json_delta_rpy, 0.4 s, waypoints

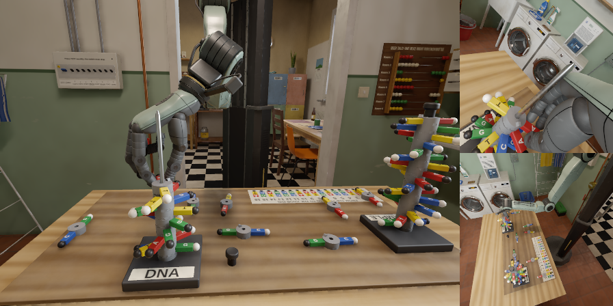R 548 379 184, 5 -2 -100, 93 -37 5, 14, tips 19 39 149, 31 72 150, 8 71 150, -13 49 74. Base. Camera 742 772 342, -68 -69 -26, -72 70 1

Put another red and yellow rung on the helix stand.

{"arm": {"position": {"x": -8.9, "y": -0.7, "z": 20.3}, "grip": 0.27, "thumb": {"thumb_x": 0.9, "thumb_y": -7.8, "thumb_z": 0.0}, "index": {"index_x": 0.1, "index_y": 8.6, "index_z": -0.1}, "middle": {"middle_x": 0.0, "middle_y": 9.3, "middle_z": 0.0}, "ring": {"ring_x": 0.0, "ring_y": -1.0, "ring_z": 4.0}}}
